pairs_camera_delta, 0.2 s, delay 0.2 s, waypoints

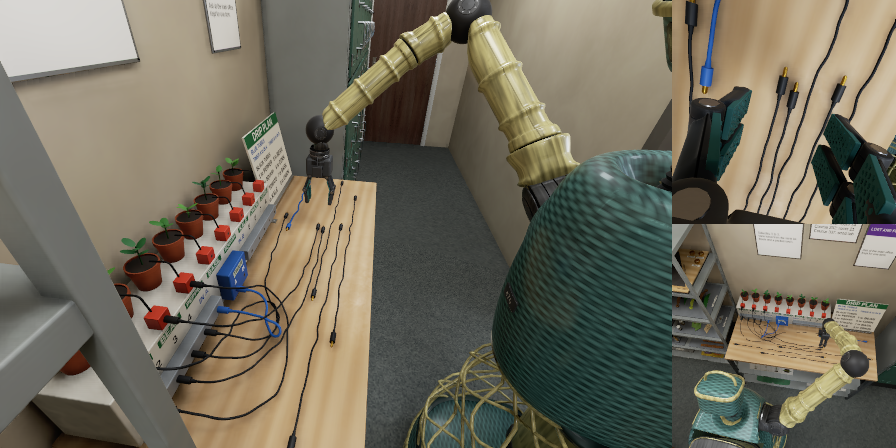R -57 -93 1062, -3 84 54, 99 10 -9, 66. Base. Camera 652, 3 -83 -55

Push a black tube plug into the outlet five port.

position x=-2 y=+40 z=+29 rotation rx=+0.4 ry=-1.8 rz=-1.4 | base forward=+0 left=+0 turn_left=+0.0
